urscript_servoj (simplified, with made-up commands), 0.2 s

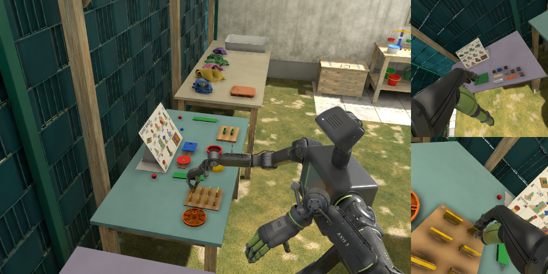R joints 20 44 -8 75 34 -58 17, 533 -496 40, 0 0 -100, 95 -32 0, 0, tips 15 40 125, 24 55 126, 7 55 126, -10 40 65, -22 39 59. L joints 119 76 -75 115 92 -98 39, 393 340 471, 0 0 -100, -100 0 0, 96, tips 15 12 123, 21 -106 124, 4 -106 125, -13 -107 122, -28 -104 102. Torso joints 463. Base. Camera 679 1007 1282, -12 -85 -52, -99 12 2
right: servoj([0.3479, 0.7666, -0.1367, 1.3088, 0.5908, -1.0117, 0.2887])
right: rq_move(255)
right: set_thumb([0.015, 0.040, 0.125])
right: set_index([0.024, 0.055, 0.126])
right: set_middle([0.007, 0.055, 0.126])
right: set_ring([-0.010, 0.040, 0.065])
right: set_little([-0.022, 0.039, 0.059])
left: servoj([2.0839, 1.3285, -1.3103, 2.0136, 1.5995, -1.7032, 0.6840])
left: rq_move(0)
left: set_thumb([0.015, 0.012, 0.123])
left: set_index([0.021, -0.106, 0.124])
left: set_middle([0.004, -0.106, 0.125])
left: set_ring([-0.013, -0.107, 0.122])
left: set_little([-0.028, -0.104, 0.102])
set_torso([0.463])
set_base([0.000, 0.000, 0.0000])

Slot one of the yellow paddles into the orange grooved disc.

right: set_thumb([0.017, 0.059, 0.117])
right: set_index([0.022, 0.048, 0.122])
right: set_middle([0.006, 0.047, 0.121])
right: set_ring([-0.010, 0.040, 0.062])
right: set_little([-0.021, 0.039, 0.056])
set_base([0.000, 0.000, -0.0001])
